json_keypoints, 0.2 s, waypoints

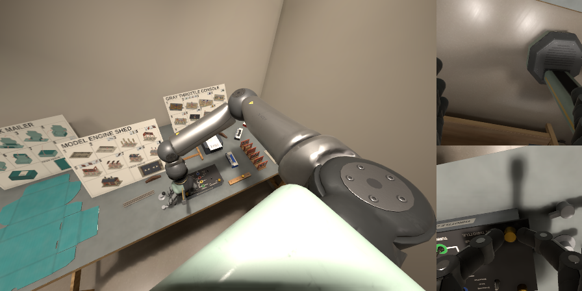R 443 -83 58, 1 -1 -100, 26 97 -1, 12, tips 0 -14 145, 23 89 140, 0 15 146, -23 85 142. L 317 485 383, 0 0 -100, 0 -100 0, 126, tips 0 76 145, 23 -74 147, 0 -74 147, -23 -74 147. Base. Head -34 49. Camera 118 -42 742, 54 -37 -75, -57 -82 0
{"right": {"points": [441.8, -81.2, 178.4, 438.3, -98.4, 58.6, 446.7, -67.5, 58.2], "thumb": [0.0, -14.4, 144.6], "index": [23.0, 89.3, 139.9], "middle": [0.0, 15.4, 146.3], "ring": [-23.0, 84.8, 142.3]}, "left": {"points": [317.4, 484.8, 503.3, 317.1, 411.5, 383.5, 317.2, 557.6, 383.1], "thumb": [0.0, 75.7, 144.9], "index": [23.0, -74.1, 146.5], "middle": [0.0, -74.1, 146.5], "ring": [-23.0, -74.1, 146.5]}, "base": [0.0, 0.0, 0.000], "head": [-0.602, 0.851]}

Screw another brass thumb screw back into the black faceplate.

{"right": {"points": [444.1, -81.6, 178.7, 448.6, -98.8, 58.9, 440.3, -66.2, 58.6], "thumb": [0.0, -15.4, 144.6], "index": [23.0, 89.2, 140.0], "middle": [0.0, 15.5, 146.2], "ring": [-23.0, 85.8, 142.3]}, "left": {"points": [317.6, 484.6, 503.3, 317.4, 411.4, 383.4, 317.4, 557.5, 383.2]}, "base": [0.1, 0.0, 0.000]}
